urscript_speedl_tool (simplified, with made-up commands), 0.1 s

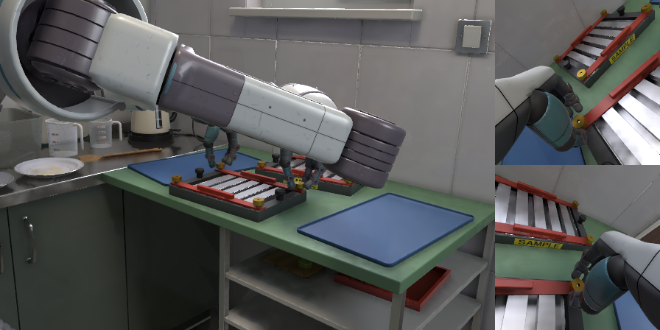R 149 422 1348, 1 100 1, 91 -1 42, 21, tips 21 36 153, 30 79 155, 5 76 153. L -71 414 1524, 0 100 0, -78 0 -63, 35, tips 21 -30 154, 30 -85 154, 5 -86 154. Base. Camera 477, 1 27 96, 100 -2 0

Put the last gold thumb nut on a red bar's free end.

right: speedl(in_tool([-0.006, -0.001, -0.016, 0.06, -0.01, -0.17]), a=5)
right: rq_move(189)
right: set_thumb([0.000, -0.035, 0.000])
right: set_index([0.000, 0.033, 0.000])
right: set_middle([0.000, 0.038, 0.005])
left: speedl(in_tool([0.003, -0.003, 0.002, 0.03, -0.02, -1.42]), a=5)
left: rq_move(181)
left: set_thumb([0.000, 0.000, 0.000])
left: set_index([0.000, 0.000, 0.000])
left: set_middle([0.000, 0.000, 0.000])
set_base([0.000, 0.000, 0.00])
